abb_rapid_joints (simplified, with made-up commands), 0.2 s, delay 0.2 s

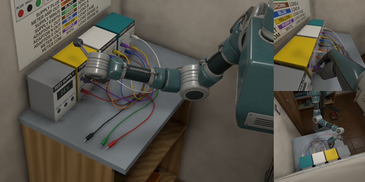R joints 24 15 -18 86 -23 -103 133, 586 -296 105, 52 -14 -84, -42 -90 -10, 0, tips 15 37 124, 16 56 125, 7 45 63, -10 43 56, -22 41 51. Torso joints 859. Base. Camera 216 921 1104, 12 -76 -63, -98 -20 6
MoveAbsJ [24.4,15.2,-17.8,86.3,-22.7,-103.0,132.5], v10, fine, tool0;
g_MoveTo 0.0;
Set_thumb [14.5,37.2,123.7];
Set_index [16.2,56.5,125.4];
Set_middle [6.7,44.7,62.6];
Set_ring [-9.9,43.4,56.0];
Set_little [-22.2,41.5,50.7];
Set_torso [859.3];
Set_base [0.0,0.0,0.0];

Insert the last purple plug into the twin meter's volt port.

MoveAbsJ [26.8,14.5,-17.7,82.4,-22.7,-101.2,132.5], v80, fine, tool0;
Set_thumb [20.7,67.0,109.8];
Set_index [21.8,26.8,109.8];
Set_middle [6.7,44.8,62.6];
Set_ring [-10.0,43.5,55.8];
Set_little [-21.3,41.3,51.3];
Set_base [-0.1,0.0,0.0];
